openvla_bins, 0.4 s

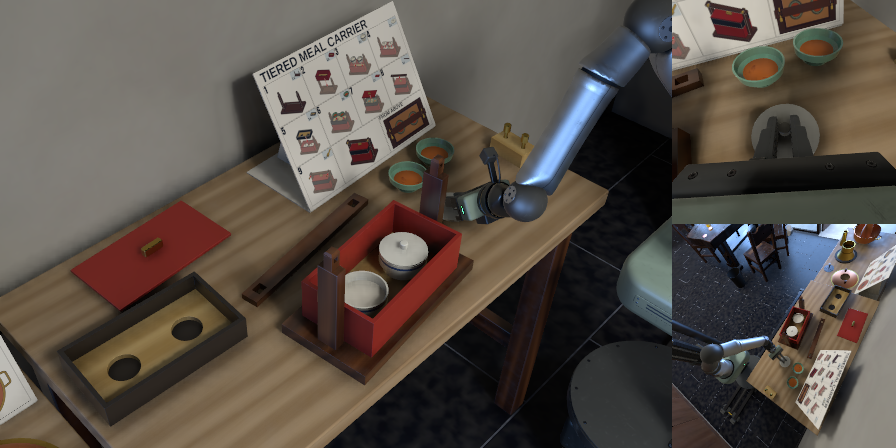R 241 -50 1609, -43 -3 90, 85 -35 39, 14. Base. Camera 1849, 1 -74 -67

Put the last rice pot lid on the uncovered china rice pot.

136 123 97 128 124 125 0 128 128 128
